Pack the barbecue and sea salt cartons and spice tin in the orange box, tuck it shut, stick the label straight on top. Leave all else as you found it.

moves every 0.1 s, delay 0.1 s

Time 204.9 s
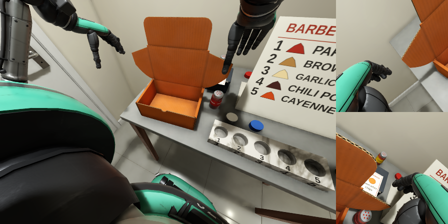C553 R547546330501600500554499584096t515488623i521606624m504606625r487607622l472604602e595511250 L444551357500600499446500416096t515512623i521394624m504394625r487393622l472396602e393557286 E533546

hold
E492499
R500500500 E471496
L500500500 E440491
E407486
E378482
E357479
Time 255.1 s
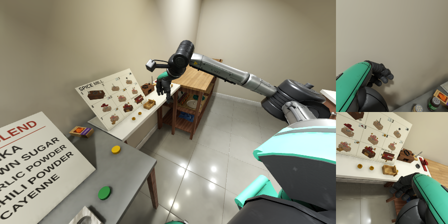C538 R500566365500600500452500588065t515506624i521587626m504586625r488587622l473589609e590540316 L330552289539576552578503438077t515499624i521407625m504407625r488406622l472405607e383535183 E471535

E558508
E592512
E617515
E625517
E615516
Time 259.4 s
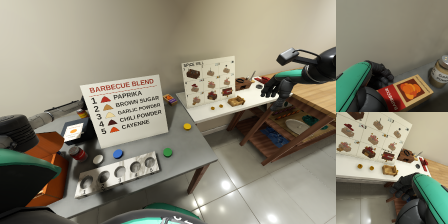C544 R595563330500600500525500597065t515506624i521587626m504586625r488587622l473589609e627538233 L426627396565576509512502401072t515497624i521409625m504409625r488409622l473408608e399559290 E514541

hold
hold
L500501499t500496500i500503500m500503500r499503500l500507502
L500502500t500490500i500509500m500508500r499509500l500513502
Lt500487500i500513500m500512500r499512500l500515501
Lt500488500i500512500m500512500r499512500l500511500
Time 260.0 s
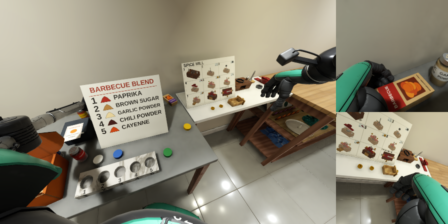C544 R595563330500600500525500597065t515506624i521587626m504586625r488587622l473589609e627538233 L426628397564576510512503401065t515493624i521413625m504412625r488411621l472415609e400560291 E514541

Lt500494500i500508500m500512500r499512500l500503500
Lt500498500i500502500m500499500r500506500l500498500
Lt501489499i500504499m500499499r500502500
Lt501481498i500507499m500500499r499499501l500499500
Lt501480497i500510499m500503499
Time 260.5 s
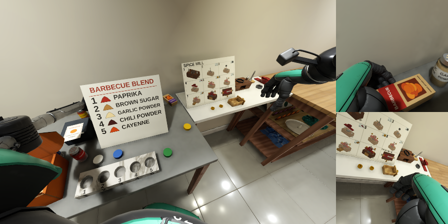C544 R595563330500600500525500597065t515506624i521587626m504586625r488587622l473589609e627538233 L426628397564576510512503401052t515487624i521420625m504421625r488423621l473422609e400560291 E514541

Lt501481497i499514499m500507499r499501501l499502500
L500499499m500508499r499501500l499503500
L500495499
L500490500i500514498m500506499
L499485500i500513498r500503499
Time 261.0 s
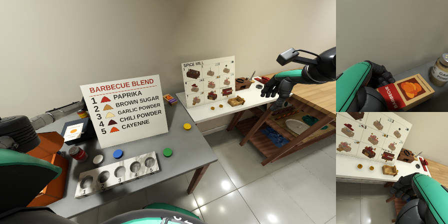C544 R595563330500600500525500597065t515506624i521587626m504586625r488587622l473589609e627538233 L426628396564576510512503401049t515485624i521420626m504421625r487422622l472424609e399559290 E514541

L499485499
L499487499
L499492500
hold
hold
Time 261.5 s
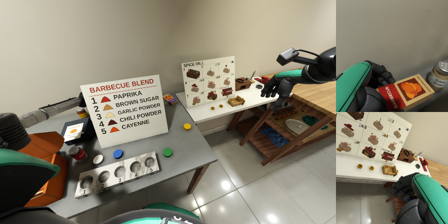C544 R595563330500600500525500597065t515506624i521587626m504586625r488587622l473589609e627537233 L426622396564576510512503401049t515485624i521420626m504422625r487424621l472425609e397556289 E514541

hold
L499489499
L498478498
L496471498
L496470498
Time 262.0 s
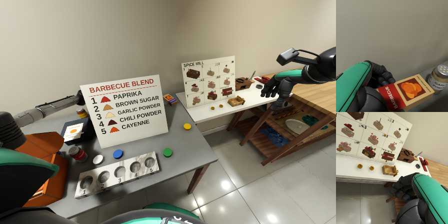C544 R595563330500600500525500597065t515506624i521587626m504586625r488587622l473589609e627537233 L425619396564576510512503401049t515485624i521420626m504422625r487424621l472425609e395553288 E514541

L496468498
L496466497
L494461497
L493457496
L494453495
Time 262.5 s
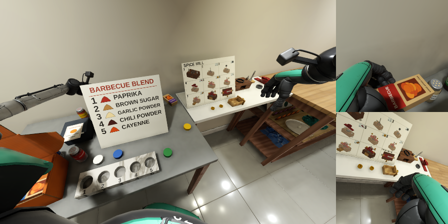C544 R595563330500600500525500597065t515506624i521587626m504586625r488587622l473589609e627538233 L423600395564576510512503401049t515485624i521420626m504422625r487424621l472425609e390545284 E514541

L496450495
L499445495
L501442496
L504440497
L510440496500501499500
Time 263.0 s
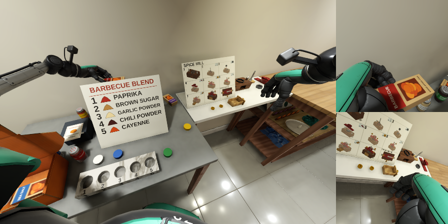C544 R595563330500600500525500597065t515506624i521587626m504586625r488587622l473589609e628538233 L421573393564576510512503401049t515485624i521420626m504422625r487424621l472425609e386538279 E514541

L523446492500503499500
L537455487500505500500
L552470483500507500500
L561483481500508500500
L565491480499509500500e503497506
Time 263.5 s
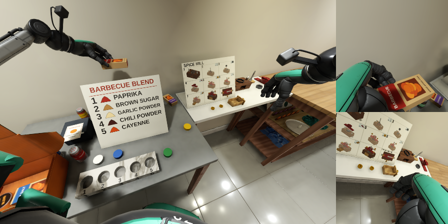C544 R595563330500600500525500597065t515506624i521587626m504586625r488587622l473589609e628538233 L436547388565576506506503400049t515485624i521420625m504422625r487424621l472425609e386534280 E514541

L565493479500509500500
L565495478500509499500
L565498477500509499500
L563503476500509500500
L563508474500508500500
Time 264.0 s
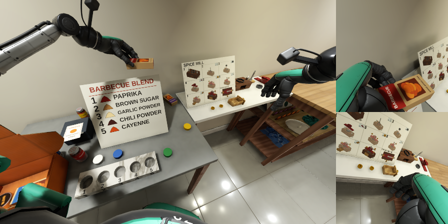C544 R595563330500600500525500597065t515506624i521587626m504586625r488587622l473589609e627537233 L470544375565576496491503400049t515485624i521420626m504422625r487424621l472425609e389534285 E514541

L561514473500508500500e513502516
L560519473500508500500t501481497r500501501e513502516
L557523472500508499500
L556528471499507499500
L555528471500507500500
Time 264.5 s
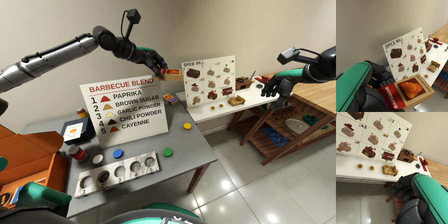C544 R595563330500600500525500597065t515506624i521587626m504586625r488587622l473589609e627537233 L501552360564576486476502403049t515485624i521420625m504422625r487423622l472425609e397535294 E514541

L553530471500507500500m501505499r500503499
L549528473500506500500
L543525476500505500500
L532518482500504500500e520506512
L521511488500503499500e513503507
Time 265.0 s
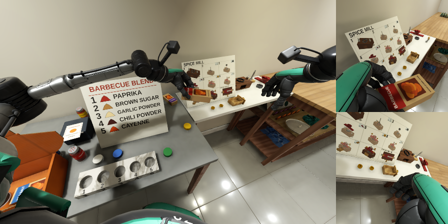C544 R595563330500600500525500597065t515506624i521587626m504586625r488587622l473589609e627537233 L528567345562576479465502406049t515485624i521420625m504422625r487424622l472425609e409541303 E514541

L510505494
hold
hold
hold
hold
hold
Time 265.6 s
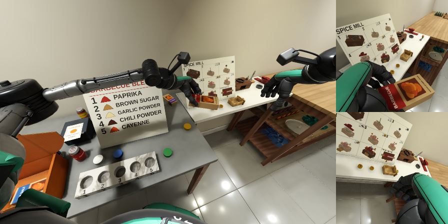C544 R595563330500600500525500597065t515506624i521587626m504586625r488587622l473589609e627537233 L533570342562575477462502407049t515485624i521420625m504422625r487424622l472425609e412543305 E514541

B499501501
B497504504
B493508509
B489513515
B486518520
B482522525
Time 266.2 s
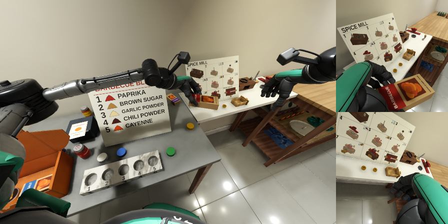C544 R595564330500600500525500597065t515506624i521587626m504586625r488587622l473589609e626537232 L533571342561575477462502407049t515485624i521420625m504422625r487424622l472425609e411543305 E514541

B479525530
B475529534
B473532537
B470535541
B468537544
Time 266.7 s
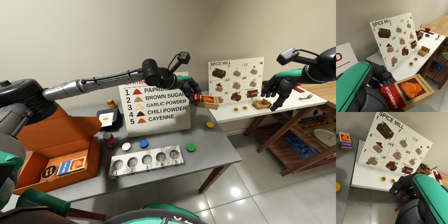C544 R595564330500600500525500597065t515506624i521587626m504586625r488587622l473589609e627537232 L533571342561575477462502407049t515485624i521420625m504422625r487424622l472425609e412543305 E514541

B466540546
B464541548
B463542550
B463542550
B463543550
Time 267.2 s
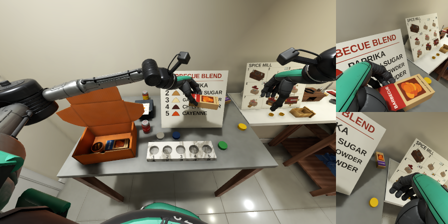C544 R595563330500600500525500597065t515506624i521587626m504586625r488587622l473589609e625537233 L533571342562575477462502407049t515485624i521420625m504422625r487424622l472425609e408543302 E514541

B463543550
B464542549
B466540547
B467538545
Lm500505499r500501500 B469536542
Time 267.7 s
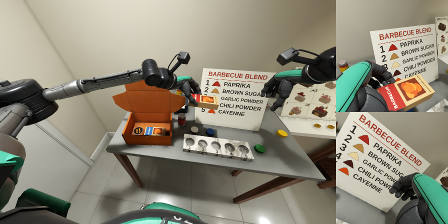C544 R595563330500600500525500597065t515506624i521587626m504586625r488587622l473589609e625537234 L534570342562575477462502407049t515485624i521420625m504422625r487424622l472425609e409543303 E514541

B471533539
B474530536
B477527532
B481524527
B484520522
